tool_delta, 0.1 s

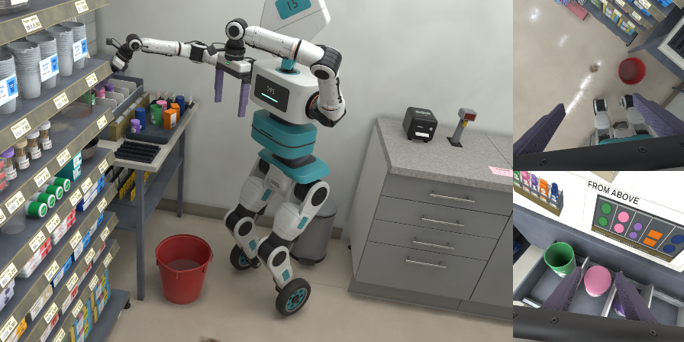R -639 751 1976, -60 79 -12, -19 1 98, 64. L -25 571 1444, 0 100 0, -62 0 78, 128. Base. Camera 952, 6 49 87, 99 -12 0

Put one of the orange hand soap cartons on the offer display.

R482500477496489505505 L500500500 B500500500
